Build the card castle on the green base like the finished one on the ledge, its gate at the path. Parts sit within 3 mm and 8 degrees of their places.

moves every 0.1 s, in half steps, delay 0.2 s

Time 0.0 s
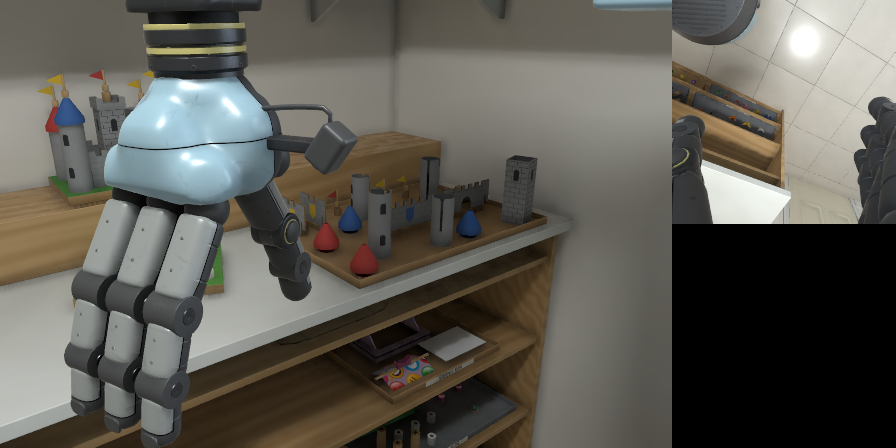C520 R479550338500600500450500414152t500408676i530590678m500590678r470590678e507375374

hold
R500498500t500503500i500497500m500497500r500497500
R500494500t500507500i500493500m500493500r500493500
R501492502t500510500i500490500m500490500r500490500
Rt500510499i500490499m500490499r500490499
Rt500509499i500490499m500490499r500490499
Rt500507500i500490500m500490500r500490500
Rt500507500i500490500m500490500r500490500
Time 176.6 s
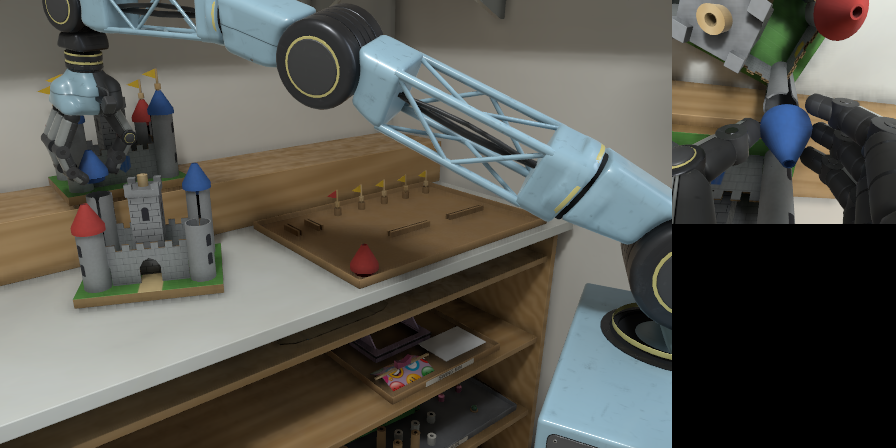C520 R388561502488599511423498436048t500465675i530529677m500537678r470529677e499510442

hold
hold
R503504501501500502500
R505510503
R506512504499500504500
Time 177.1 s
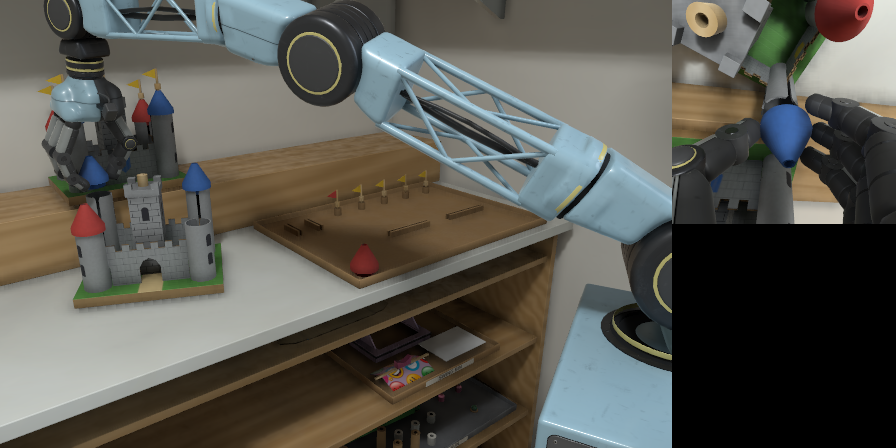C520 R388563502487599511424497436048t500465675i530529677m500537678r470529677e499509442

R504516507499500504500m500490498
R504516507
R503514503
R500516500
R499516498
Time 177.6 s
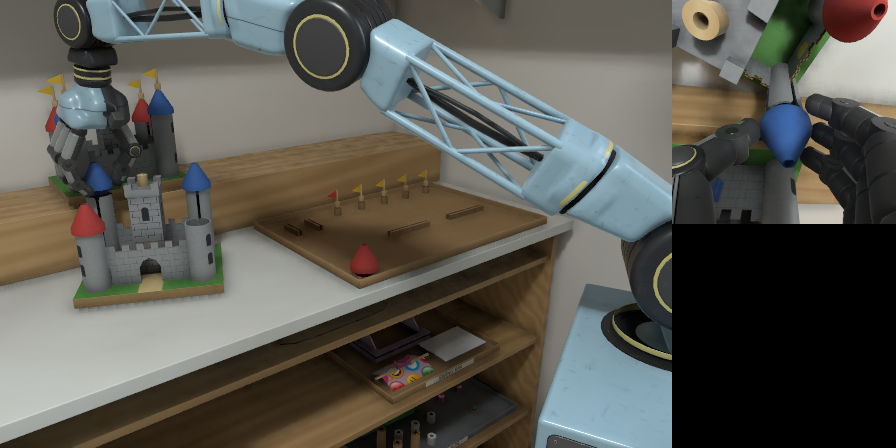C520 R389566503485598511424495436048t500465675i530529677m500537678r470529677e501504440

R499510498
hold
hold
Rt500503500m500494499
Rt500501500m500499500
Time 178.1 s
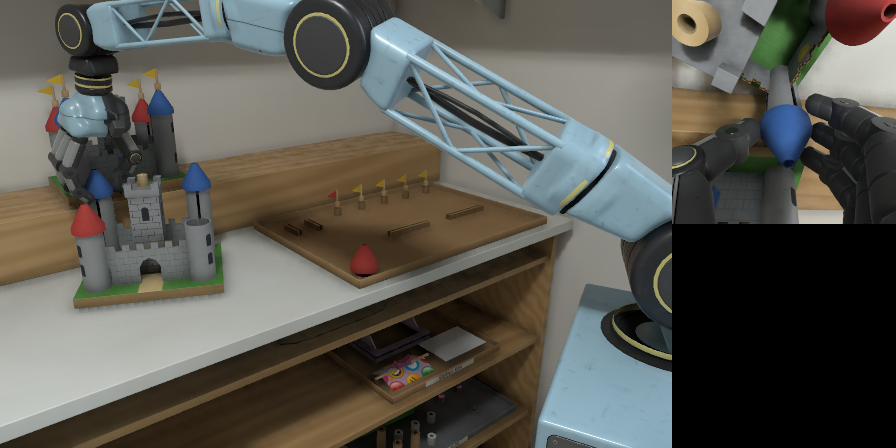C520 R389569502485598511424495436048t500465675i530529677m500537678r470529677e501504440

Rt500499500i500501500m500501500r500501500
hold
Rt500499500i500502500m500501500r500502500
R500498500t500499500i500502500m500501500r500502500
R500486500t500496500i500505500m500504500r500505500
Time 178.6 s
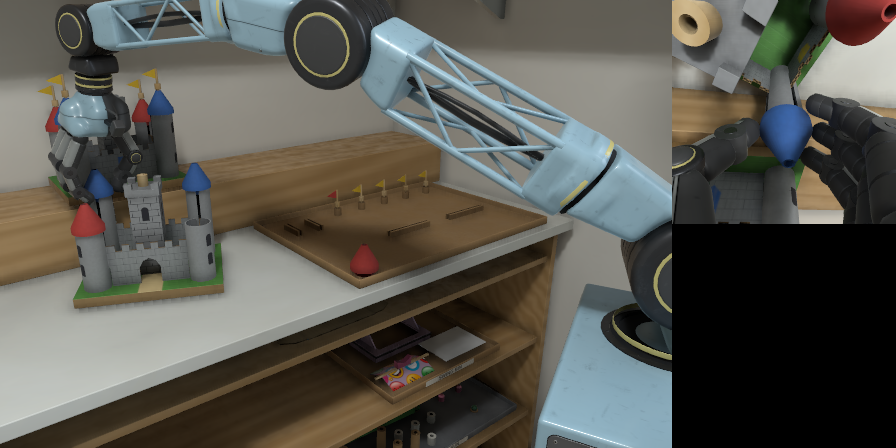C520 R389569503485598511424495436051t500464676i530529677m500538679r470530677e501504440

R500470500t500492500i500511501m500507500r500510501
R502452499t500491500i500512500r500511500
R500444500t500494500i500509500m500503499r500508500
R500450500r500505500
R500464500m500499499
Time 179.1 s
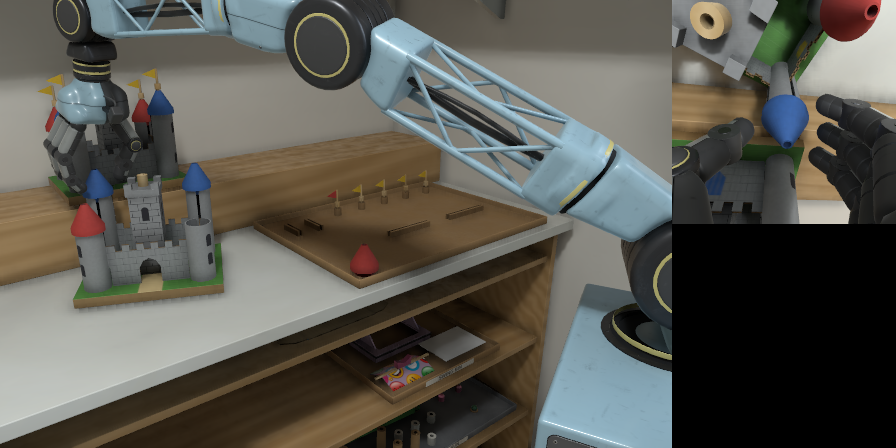C520 R389562502484598511424495436065t500457676i530541678m500545679r470540678e501504441

R500480500m500499500
hold
R500500500
hold
R502496499t500501500i500499500m500499500r500499500
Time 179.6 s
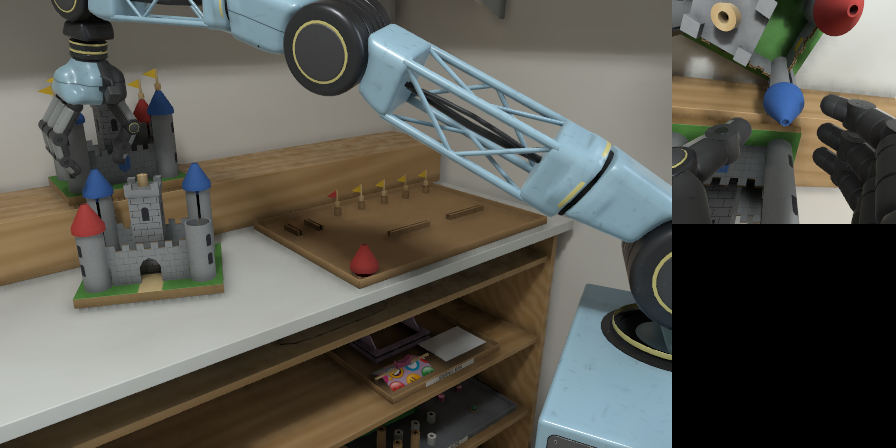C520 R389556503485598511424495436065t500455675i530543678m500544678r470543678e501506442

R510488497t500505500i500495500m500495500r500495500
R518476492
R537468484501500502500i500495500m500495500r500495500e534426464
R551470477503500501500t500505500i500496500m500495500r500495500
R563470473t500501500i500500501m500500501r500500501
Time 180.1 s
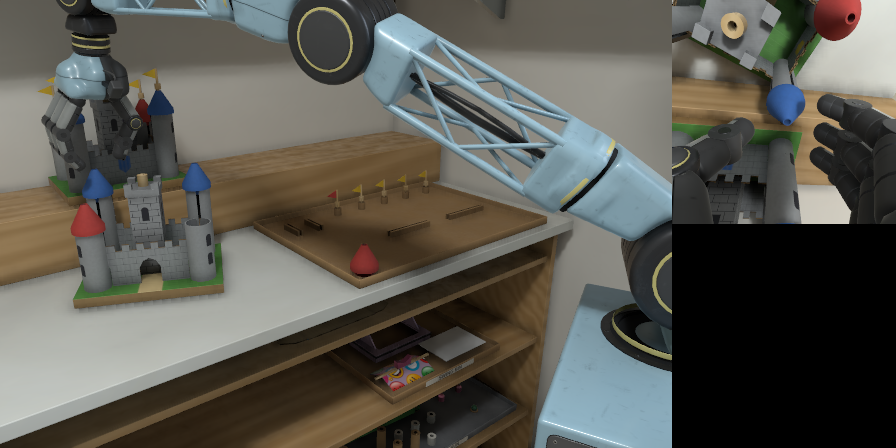C520 R392552501484598511424495436057t500459676i530539678m500539678r470539678e505498439

R572470470502498499500t500504500i500499500m500499500r500499500
R581472470502496499500t500502500i500498500m500498500r500498500
R593468464499492498500i500498500r500498500
R601470461497486497500t500505499i500497499m500496499r500497499
R608474465496480495500t500501500i500499500m500499500r500499500
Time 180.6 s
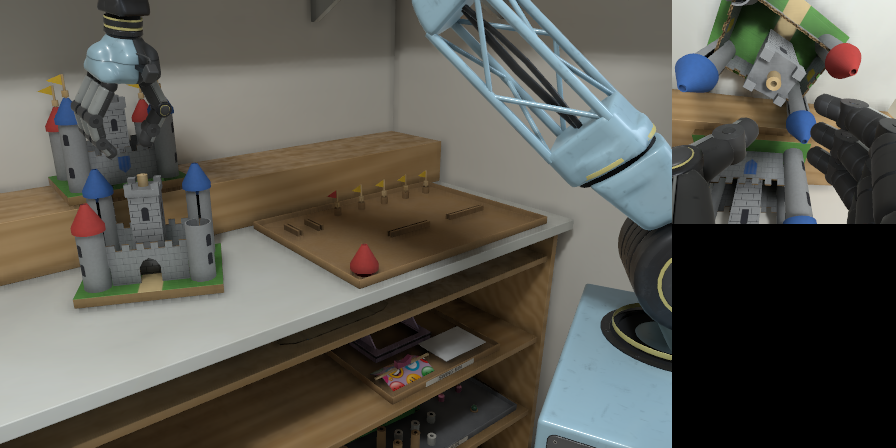C520 R409545494483598513425495434051t500462676i530537678m500537678r470536678e519477429

R618480468498476492500
R625492476498474492500e594440474
R628510486496472493500t500499500
R625526497495472491500
R624536506497470490500
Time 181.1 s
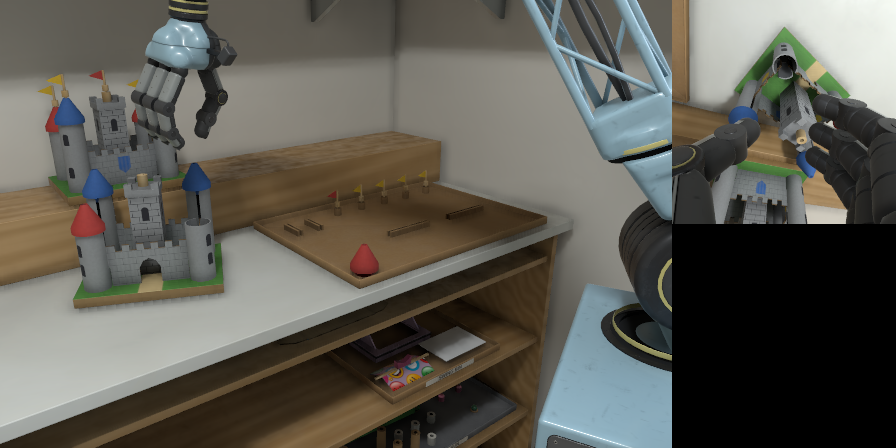C520 R439541486485599508439497421048t500464676i530535678m500535678r470535678e544457421

R619546512497468490500
R618552512497468490500
R616558513497470490500
R613560512499470490500
R613560512499470492500
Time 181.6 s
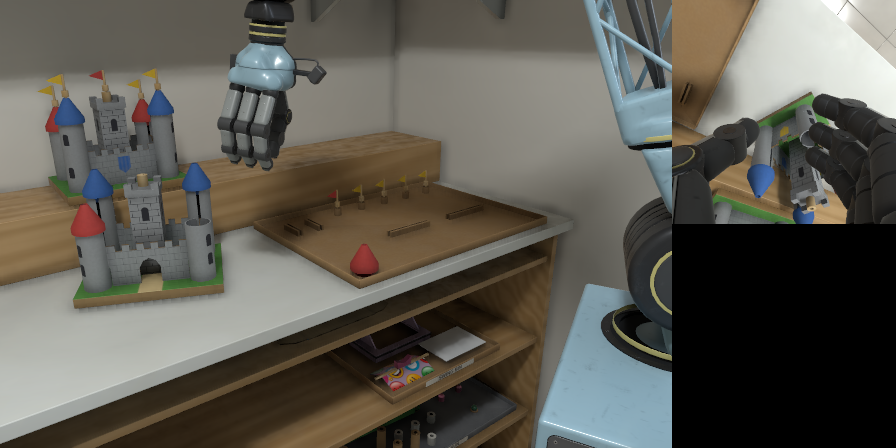C520 R471552487490599502463498407049t500463675i530535678m500536678r470535678e564449419

R613562512499472492500
R611566511499474492500
R604574509499474492500
R588582507498478492500
R568588508498484494500
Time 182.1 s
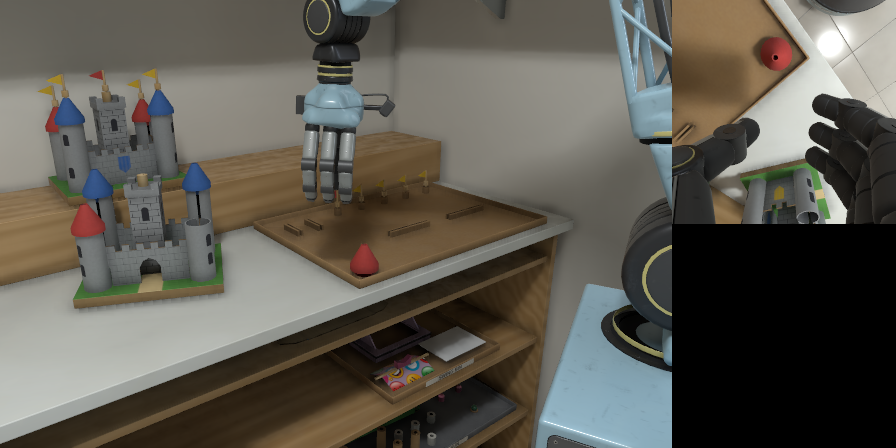C520 R503571490497600499491499400049t500463675i530535678m500536678r470535678e576446419

R542584505498488494500
R518568503
R504546501
R499520498
hold
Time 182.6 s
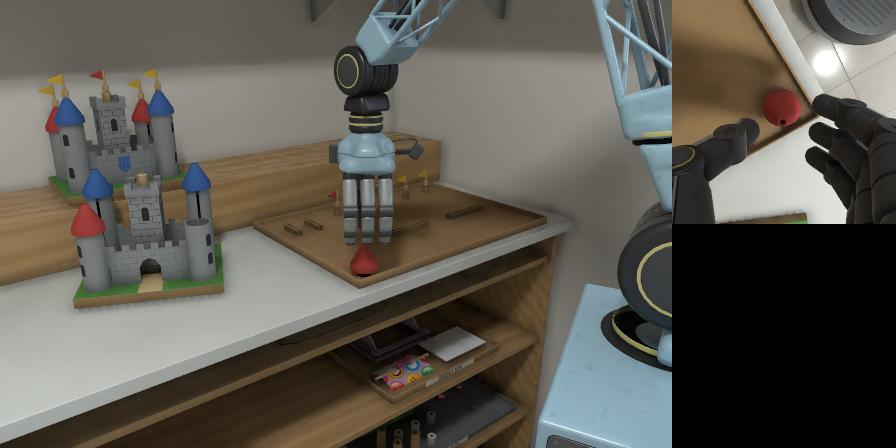C520 R513589491500600497500497400049t500463675i530535678m500536678r470535678e572448424

hold
hold
R501508502e489502499
R499516503
R497522503499500503500
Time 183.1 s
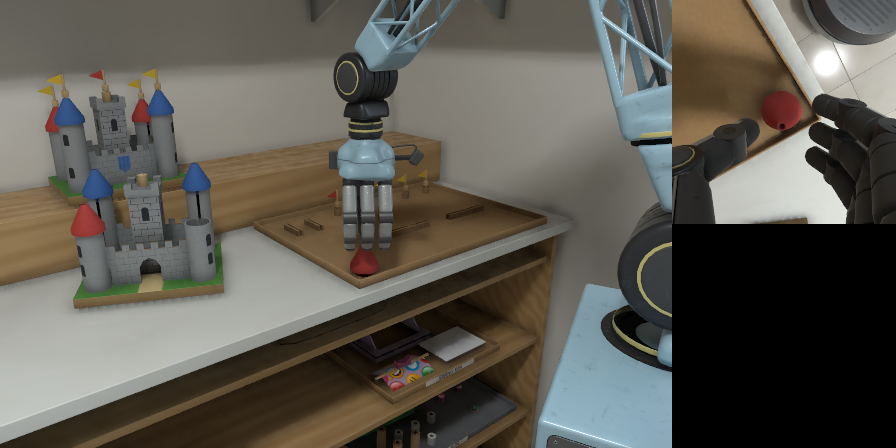C520 R513591491500600497500497400049t500463675i530535678m500536678r470535678e570448425

R499522503
R501524502
R498524501
R498524501
R501520502
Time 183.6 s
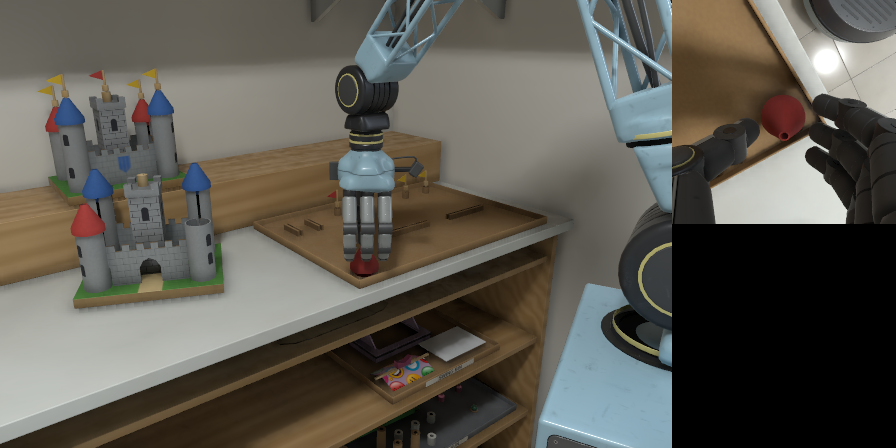C520 R512597491499600497500497400049t500463675i530535678m500536678r470535678e567449427

R501514508
R501506516
R501500523
R501498523
R499498523
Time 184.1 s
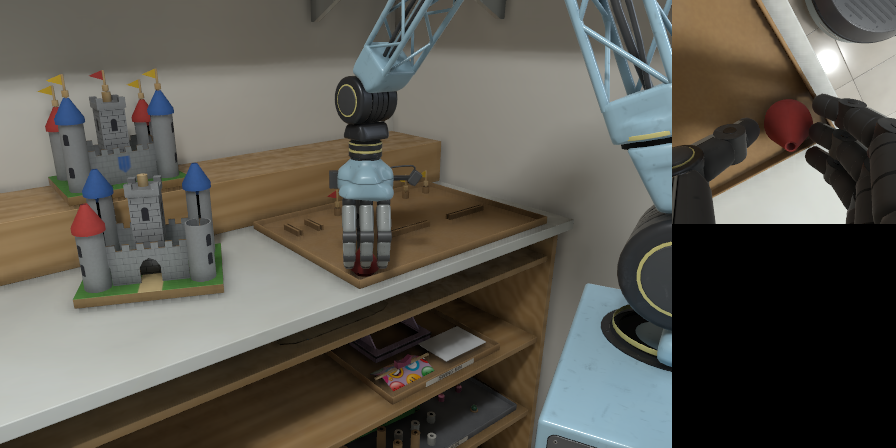C520 R512600494499600497500497400049t500463675i530535678m500536678r470535678e564451430

R500498521
R500486513
R501472502
R501462496
R501466496
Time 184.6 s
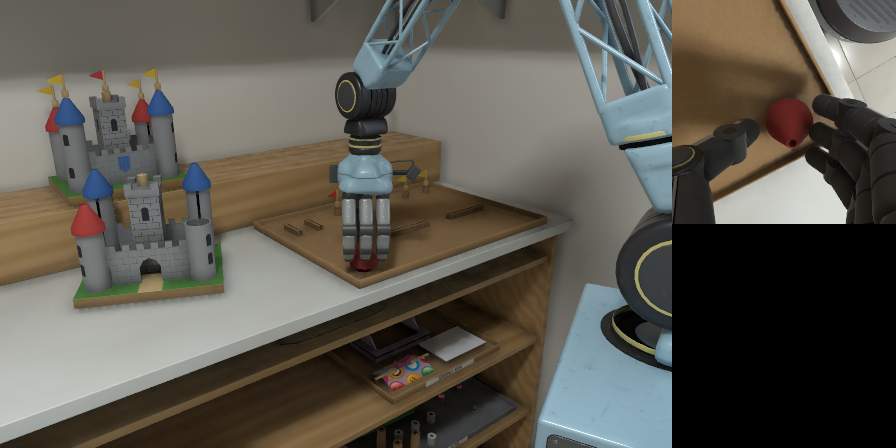C520 R512597498499600497500497400049t500463675i530535678m500536678r470535678e564451431

R499480498
R499492498
hold
hold
R500482500500508500500t500497500i500502500m500502500r500502500
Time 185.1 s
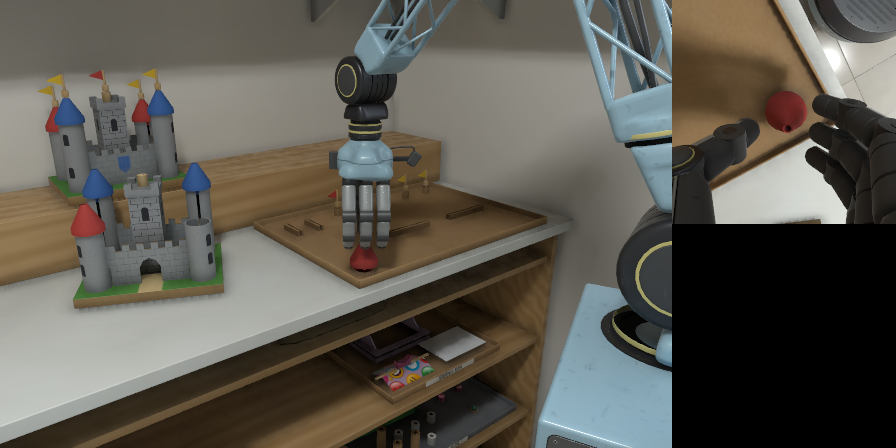C520 R512593498499600497500497400049t500463675i530535678m500536678r470535678e567450429

R498460501500516500500t500494500i500505500m500505500r500505500
R491430499500530500500t500491500i500509500m500508500r500509500
R483412499499544498500t500492500m500507500
R469398502499560498500m500505500
R458394501500572500500
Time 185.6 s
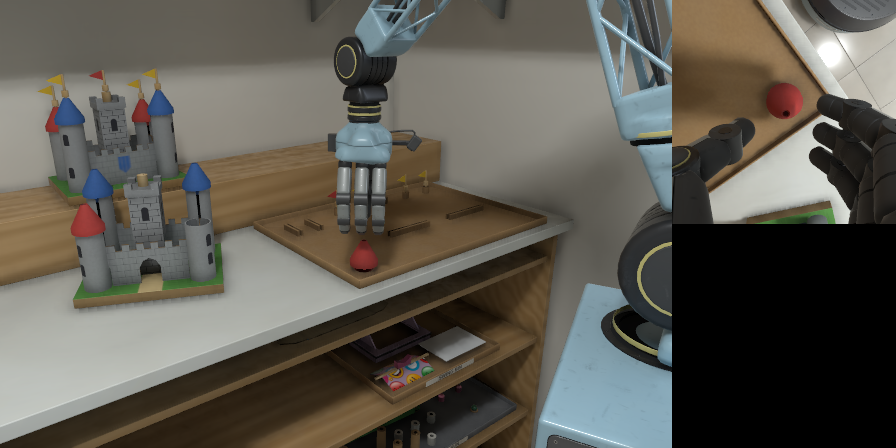C520 R510580497499600497479497402063t500456675i530543678m500542678r470542678e572447424

R448398500500576500500
R448406500500578500500
R453410503500578500500
R468408504498576501500
R487410506498572501500
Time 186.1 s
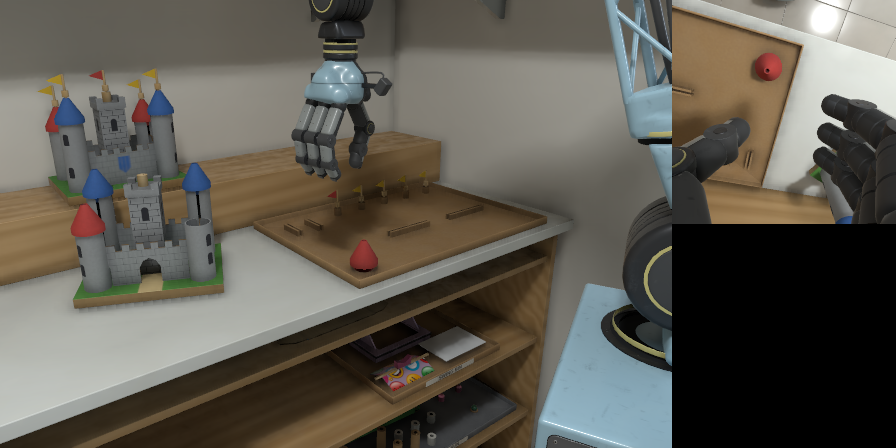C520 R499554498497600499423497436067t500454675i530544678m500544678r470544678e574446418

R506418506500570500500
R526430508499566498500
R539442510500560500500
R546462512498554501500
R552482511500550500500
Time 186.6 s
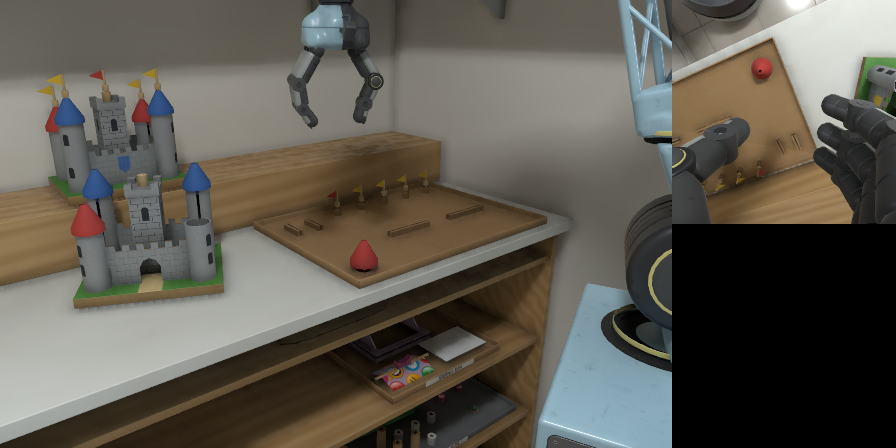C520 R501534500497600500400497492067t500454675i530544678m500544678r470544678e580444415

R556508509499552498500
R562528509499558498500
R556546509500562500500
R544560505500562500500
R525576498500564500500
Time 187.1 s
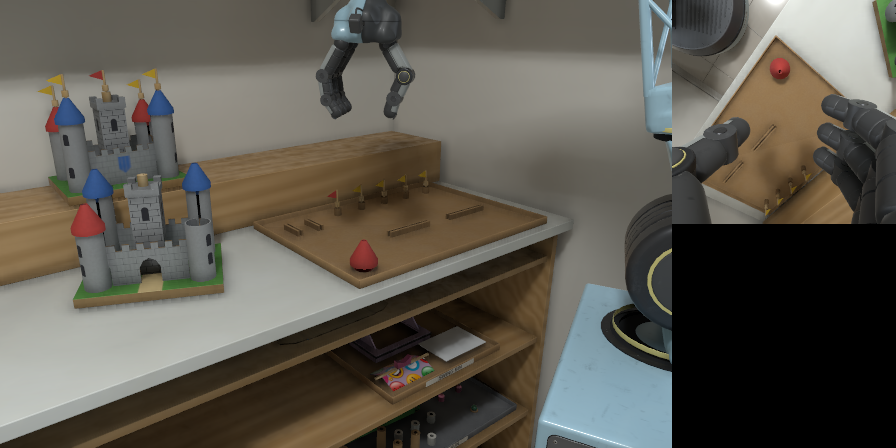C520 R514536502497600501407497537067t500454675i530544678m500544678r470544678e586443413

R508588493500570500500
R489596487500574500500
R476602485500576500500e449510510
R470608485500574500500
R472614484500572500500
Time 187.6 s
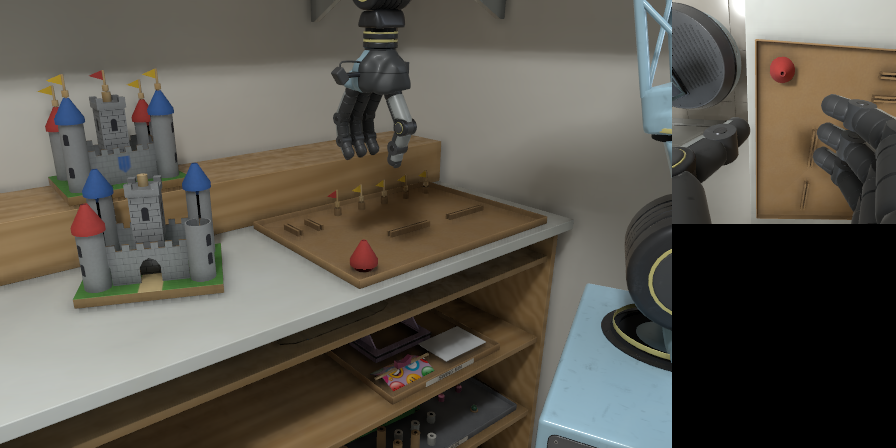C520 R517560500499600502452498588067t500454675i530544678m500544678r470544678e581444414

R482610489500564500500
R489600493501550502500
R494576496501528502500
R499554498
R500528500
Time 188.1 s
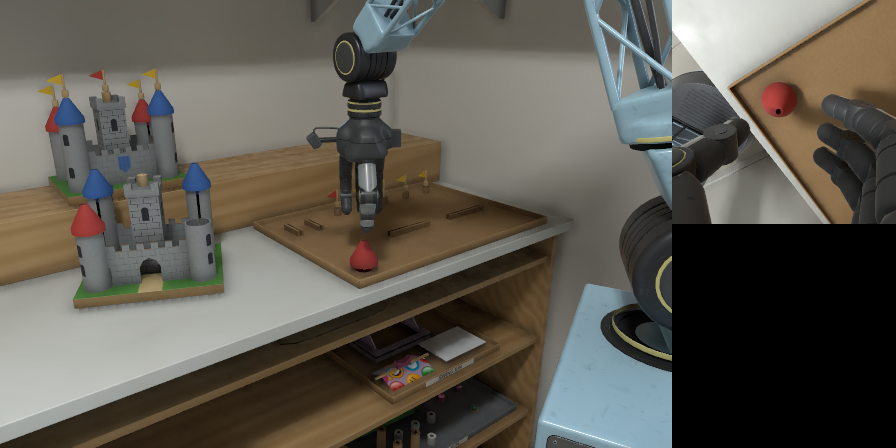C520 R512587498500600502500498600067t500454675i530544678m500544678r470544678e564449419

R502510499
hold
hold
R497508497
R496518493502500499500
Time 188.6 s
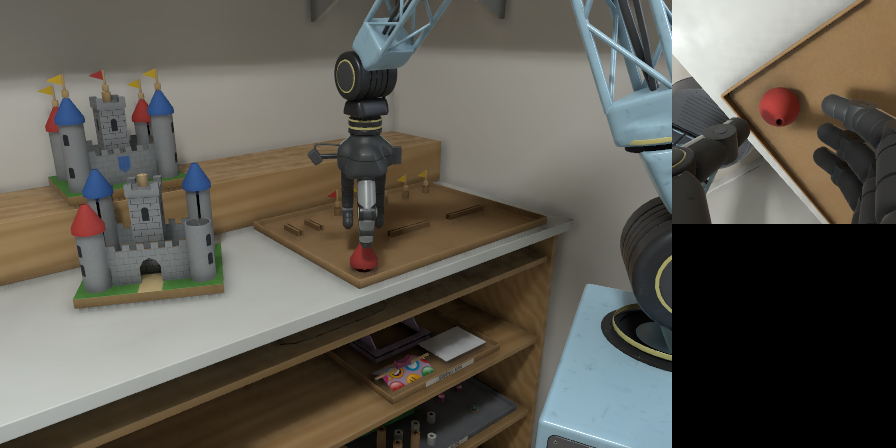C520 R512590498500600502500498600067t500454675i530544678m500544678r470544678e562450420

R496532493
R499540496
R500546500
R502544499
R499538498
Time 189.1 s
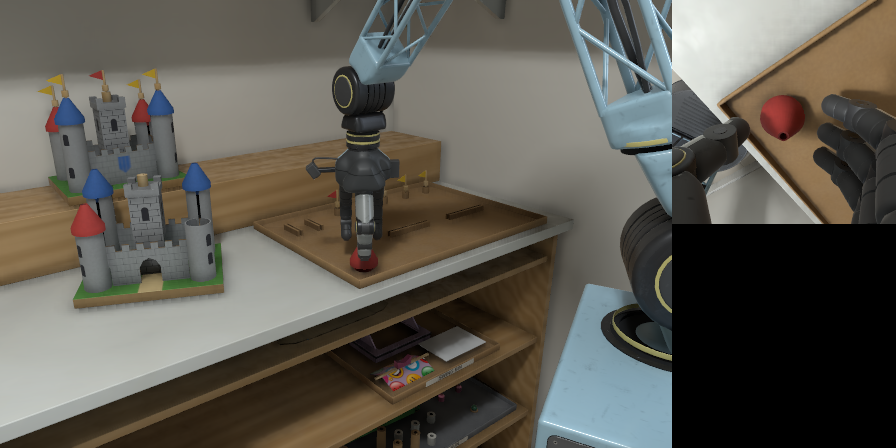C520 R512597497500600503500497600067t500454675i530544678m500544678r470544678e559451421

R500528500
R502516499
hold
R500500500
hold
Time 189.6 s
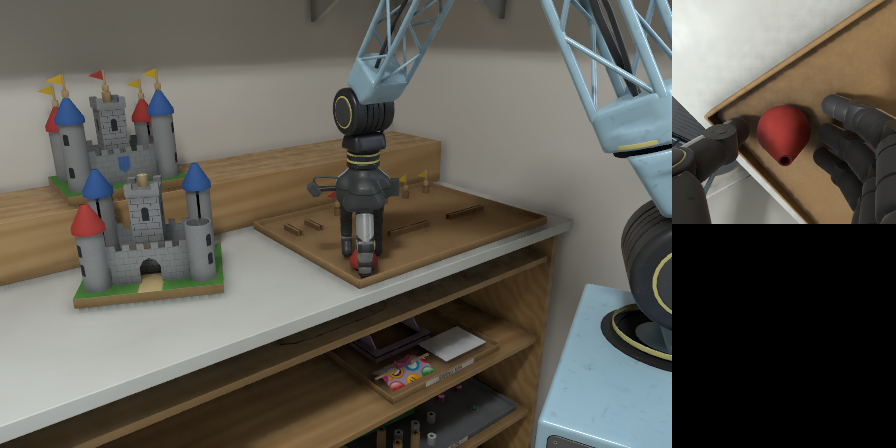C520 R512605497500600503500497600067t500454675i530544678m500544678r470544678e554454424

Rt500501500i500498500m500498500r500498500
Rt500505500i500495500m500495500r500495500
Rt500508500i500492500m500491500r500492500
Rt500511500i500489500m500489500r500490500
Rt500502500i500499500m500499500r500499500
Rt500505500i500498500m500498500r500497500
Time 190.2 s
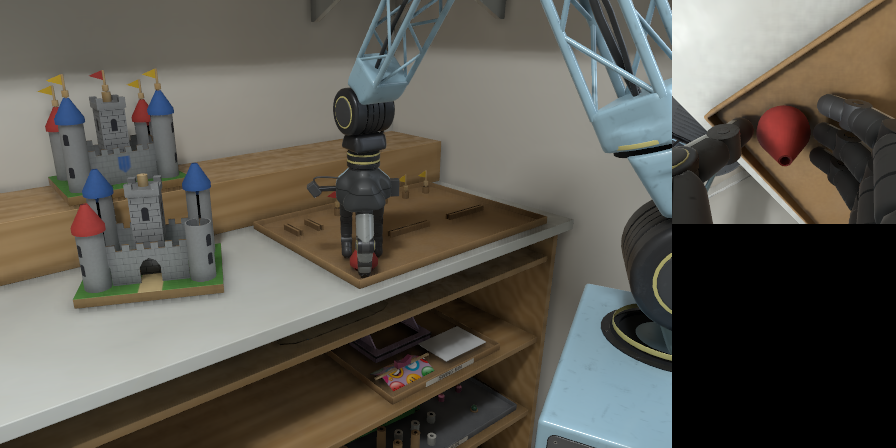C520 R512605497500600503500497600053t500460676i530537678m500537678r470537678e554454424

Rt500507499i500498499m500497499r500497499
Rt500508499i500495499m500495499r500495499
R500496500t500507499m500494499
R498484501t500506499i500497500m500493499r500497500
R496466499t500506499i500497500m500492499
R482446495m500491499r500498500
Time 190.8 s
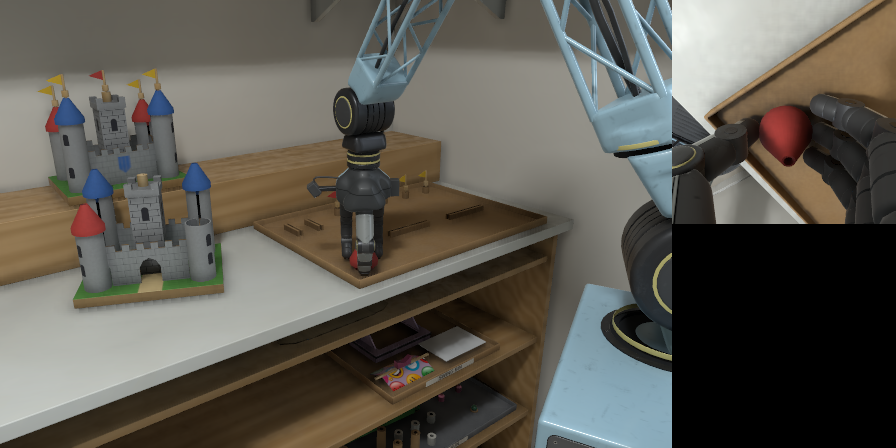C520 R512605497500600503500497600049t500465675i530533677m500537678r470532677e554454424

R464430493500496500500t500506499i500498500r500498500
R442418489500492500500
R424412487500490500500
R413410484498488501500
R406412482497486499500
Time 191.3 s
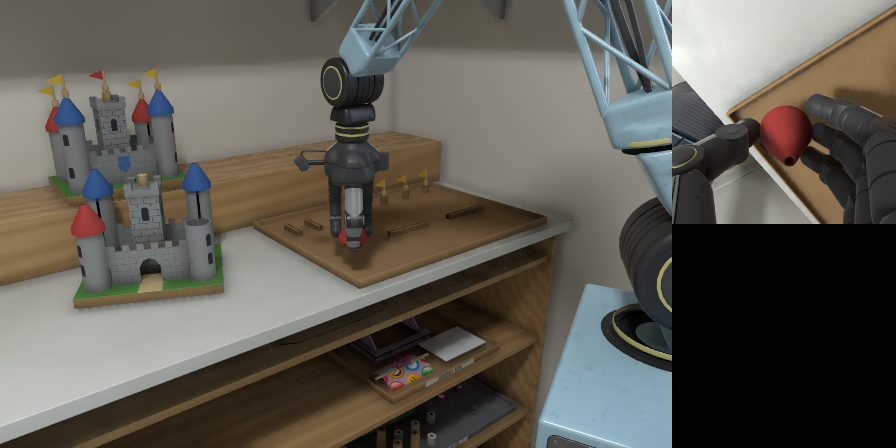C520 R503588495500600503496497600048t500465676i530529677m500537679r470529677e560450418

R403418481499486498500
R399424480500486500500t500507499i500499500m500490498r500499500
R392434478500486500500
R388444477498486501500
R383456475498486501500
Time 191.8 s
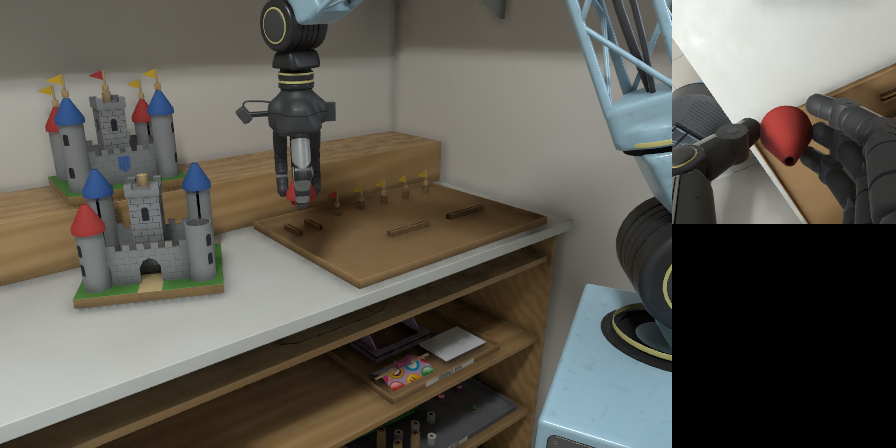C520 R478566490500600503485497599048t500466676i530529677m500537679r470529677e555452416

R381466475501488502500
R386488478501492502500t500506498m500491498e425538501
R395512481
R420540488500498500500t500505499
R448558494m500490498
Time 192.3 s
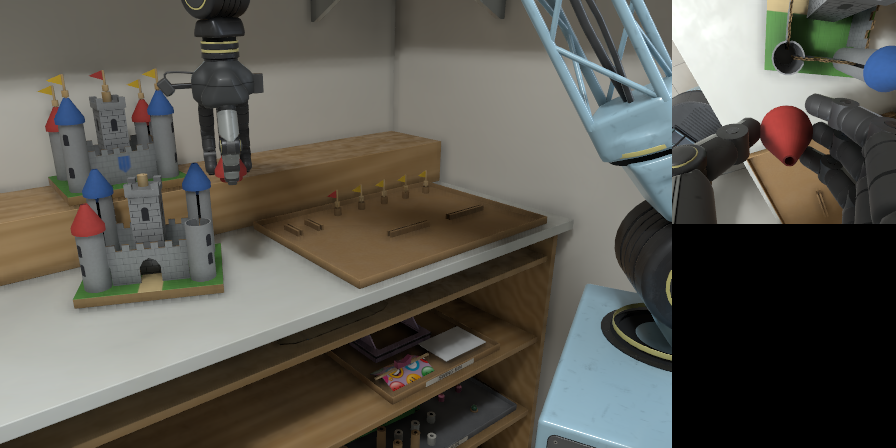C520 R451557484500600503475497597048t500466676i530528677m500537679r470528677e541458416

R476560497t500506499m500489498
R492550501
R503528501
R503510501
R502500499
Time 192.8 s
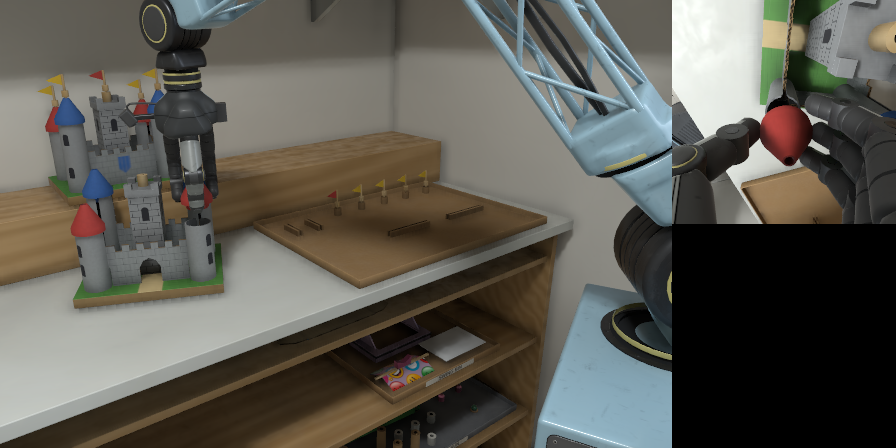C520 R438569483500600503474497597048t500465676i530528677m500537679r470528677e529466418

hold
R500502500
R499508498501500502500
R497514497
R496516495503500501500
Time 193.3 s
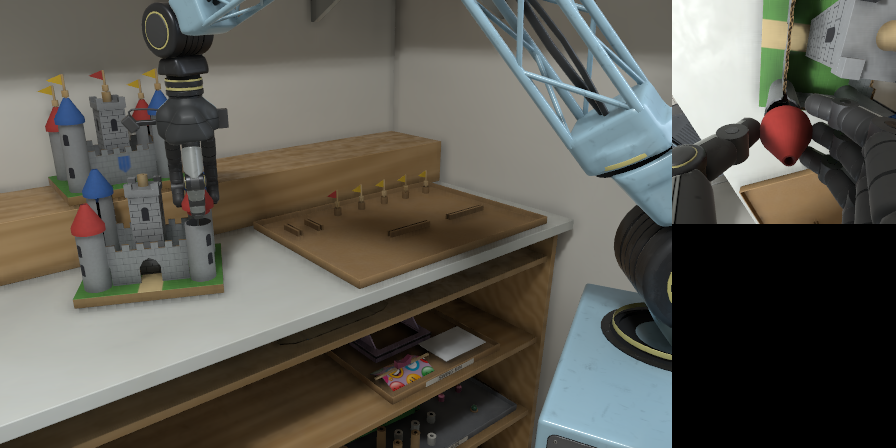C520 R439571483500600503474497597048t500465676i530528677m500537679r470528677e529466418

R497518497
R499516498
R500514500
R499514498
R499512498
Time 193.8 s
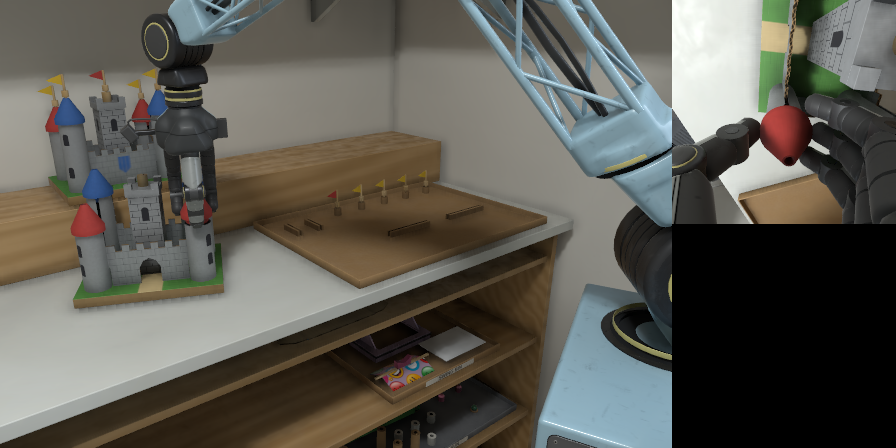C520 R438575482499600504475496597048t500465676i530528677m500537679r470528677e528467417

R499508498
hold
hold
hold
Rt500505499m500492499
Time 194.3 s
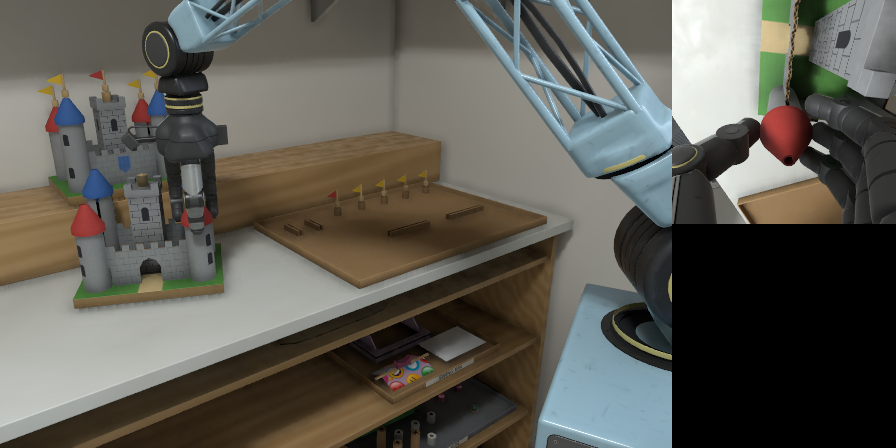C520 R438577482499600504475496597048t500465676i530528677m500537679r470528677e528467417

Rt500502500m500497500
Rt500499500m500501500
Ri500501500r500501500
Rt500499500i500502500m500501500r500502500
R500498500t500499500
R500486500t500497500i500504500m500503500r500504500
R500470500t500492499i500509500m500506499r500509500
R503454501t500490500i500513501m500509499r500513501
R503448501i500511501m500506500r500511501
R500452500m500502500
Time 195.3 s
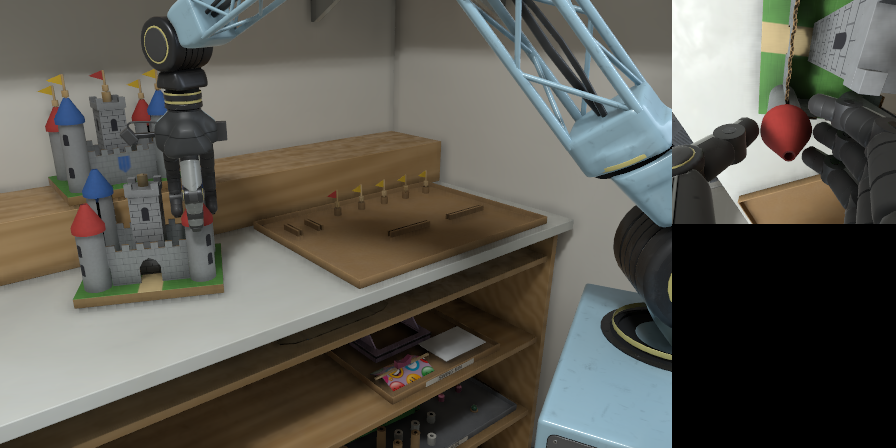C520 R438573482499600504474496597059t500460676i530535677m500542678r470535677e529466417

R500464500i500503500m500499500r500503500
R500482500m500498500
Rr500501500
hold
hold
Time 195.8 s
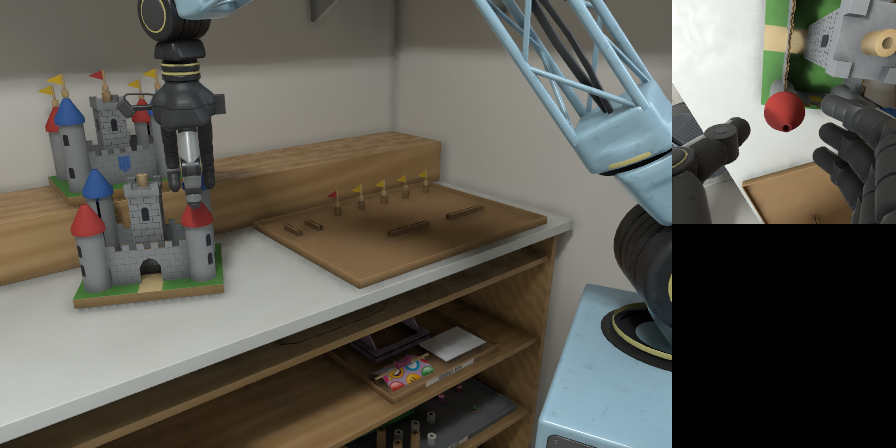C520 R438564482499600504474496597069t500454676i530544678m500546678r470544678e531464416

R503480503t500502500i500498500m500498500r500498500
R509460510t500505500i500495500m500495500r500495500
R526448529501508502500t500509500i500491500m500492500r500491500
R546452552501516504500t500511500i500489500m500489500r500489500
R566464575500526506500t500512500i500489500m500488500r500489500
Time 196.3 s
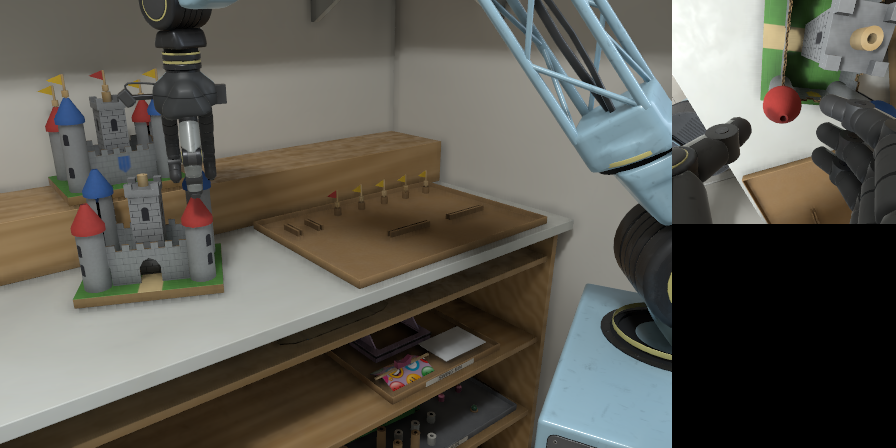C520 R439559483499600504475496597063t500456676i530541678m500542678r470541678e533464417

R579476588498534507500t500512500i500489500m500488500r500489500
R583486595501542508500t500502500i500499500m500499500r500499500
R584494597502544508500t500505499i500497499m500497499r500497499
R585498594503546510500t500502500i500497500m500497500r500497500e525490513
R586504596503550510500t500501500i500499500m500499500r500499500
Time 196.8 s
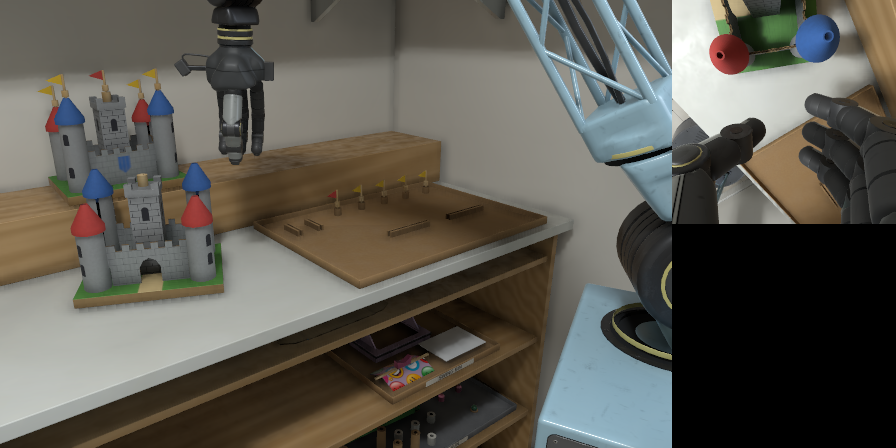C520 R457552504494600506504495600037t500469676i530529678m500530678r470529678e542459421

R585506594506552511500t500504499i500499500m500498500r500499500
R585506594507554510500t500503500i500498500m500497500r500498500
R585510592509556510500t500502500i500499500m500498500r500499500
R583512595509556508500t500504499i500497499m500497499r500497499
R583514593511558507500t500501500i500498500m500498500r500498500
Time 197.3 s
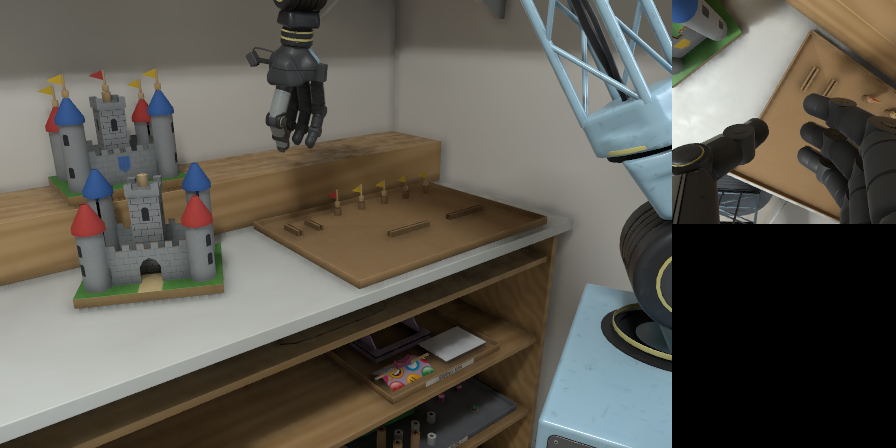C520 R479553529489598514549494587030t500473675i530526678m500526678r470526678e548456425

R585514594513558506500t500502500i500499500r500499500
R585514592513558506500t500499501
R585514592512558505500
R583514593513560502500
R583514593515558501500
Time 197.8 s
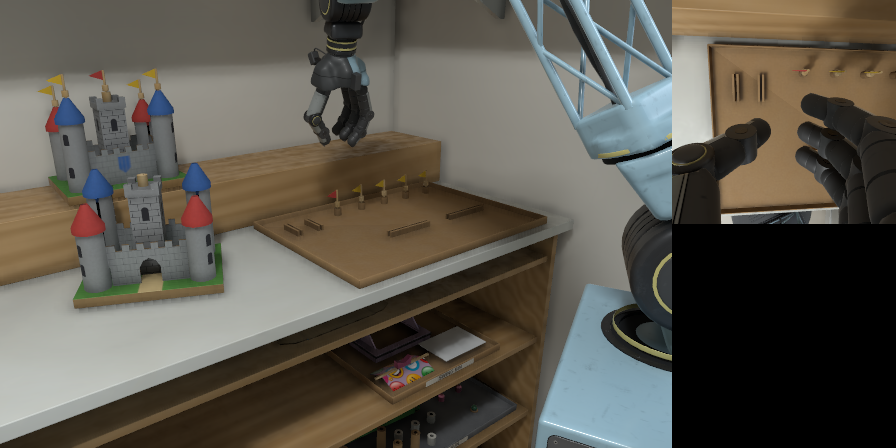C520 R504557556494596528589492546027t500474676i530524678m500524678r470524678e545459431

R582514591515556500500e446544534
R581516594513556500500
R578518592512554498500
R581520596513552496500
R581522594513548496500
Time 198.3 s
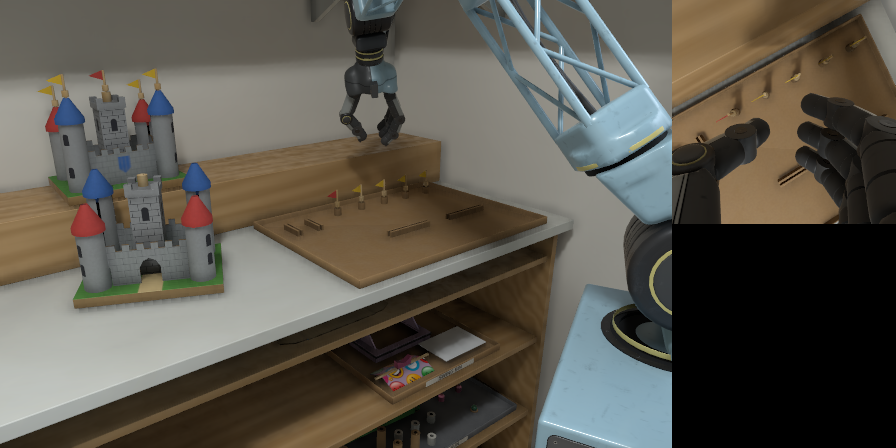C520 R523560578509593537600491500027t500473676i530524678m500524678r470524678e535468439

R581524594511546496500
R583524595509544495500
R581530594509540495500
R577538589507532496500
R573548582507524496500
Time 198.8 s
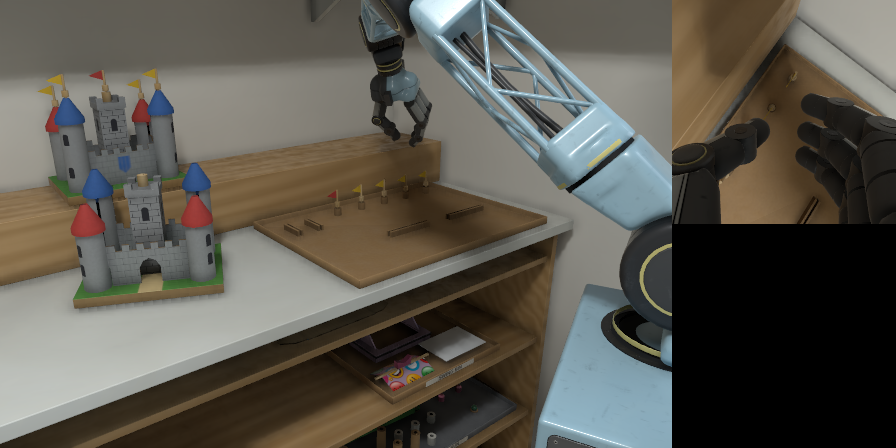C520 R545566602528589537590489458027t500473676i530524678m500524678r470524678e526487459

R556560562504514499500
R534568540
R516560518
R506550504
R497528499
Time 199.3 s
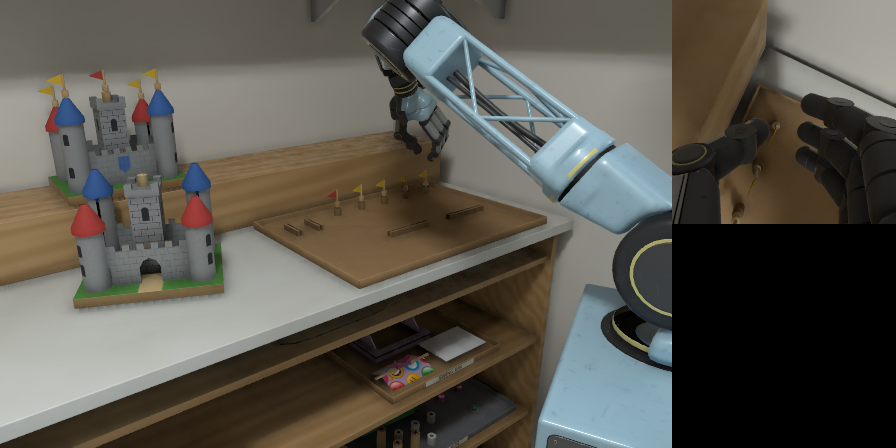C520 R560581618535587534582489444027t500473676i530524678m500524678r470524678e528504479

hold
hold
hold
R501512502503498497500
R499526504504498494500
